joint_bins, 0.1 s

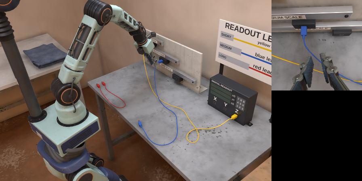R joints 15 32 26 99 -34 31 28, 651 37 170, 42 -2 -91, 4 -100 4, 20. Torso joints 345. Base. Camera -382 -889 919, 56 60 -56, 69 -72 -8

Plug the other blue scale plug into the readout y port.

143 127 140 132 135 133 104 37 128 128 128 128
